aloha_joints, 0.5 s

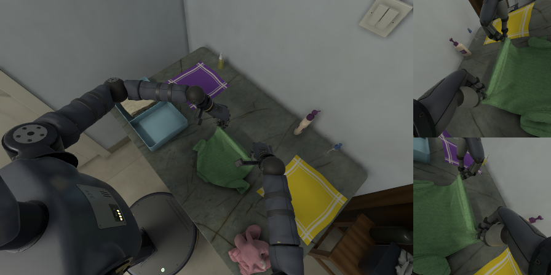R joints 71 39 -85 86 75 -46 2, 609 -123 117, -1 0 -100, 70 71 0, 0, tips 16 39 125, 22 52 126, 6 54 127, -13 47 121, -27 49 109. L joints 63 34 -72 86 65 -53 4, 609 88 117, 0 -1 -100, -70 71 0, 0, tips 14 -48 123, 21 -58 125, 2 -51 125, -12 -49 121, -27 -50 109. Torso joints 692. Base. Camera 289 -210 876, 27 35 -90, 76 -65 -2
[1.092, 0.591, -1.251, 1.497, 1.142, -0.930, 0.064, 0.00, 0.014, -0.048, 0.123, 0.021, -0.058, 0.125, 0.002, -0.051, 0.125, -0.012, -0.049, 0.121, -0.027, -0.050, 0.109, 1.243, 0.688, -1.476, 1.505, 1.304, -0.798, 0.042, 0.00, 0.016, 0.039, 0.125, 0.022, 0.052, 0.126, 0.006, 0.054, 0.127, -0.013, 0.047, 0.121, -0.027, 0.049, 0.109, 0.692, 0.000, 0.000, 0.000]

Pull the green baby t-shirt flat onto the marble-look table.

[1.071, 0.484, -1.248, 1.250, 1.199, -0.852, -0.107, 0.00, 0.021, -0.083, 0.099, 0.020, -0.035, 0.115, 0.005, -0.039, 0.119, -0.012, -0.049, 0.121, -0.027, -0.050, 0.109, 1.190, 0.572, -1.459, 1.257, 1.383, -0.742, -0.142, 0.00, 0.021, 0.083, 0.099, 0.018, 0.027, 0.113, 0.005, 0.038, 0.118, -0.012, 0.048, 0.122, -0.027, 0.049, 0.109, 0.692, 0.000, 0.000, 0.000]
